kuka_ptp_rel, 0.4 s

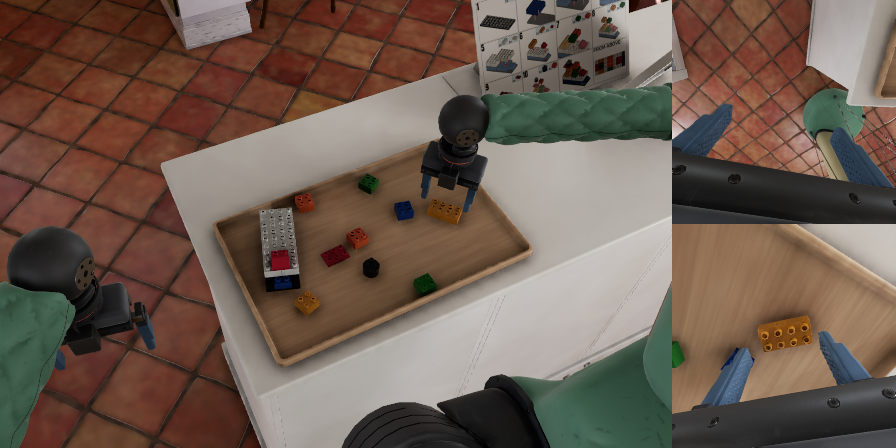R joints 73 37 -89 113 74 -87 114, 666 -63 60, 0 0 -100, -62 -78 0, 75. L joints -53 70 61 137 86 -103 29, 405 559 231, 0 0 -100, 0 -100 0, 110. Torso joints 812. Base. Camera -48 359 1033, 58 -16 -80, -26 -97 1

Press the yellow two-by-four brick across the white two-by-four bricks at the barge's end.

R: PTP_REL {A1 -0.07, A2 0.26, A3 0.02, A4 0.03, A5 -0.01, A6 -0.01, A7 0.26}
L: PTP_REL {A1 0.02, A2 0.02, A3 0.02, A4 0.04, A5 0.03, A6 -0.03, A7 0.06}
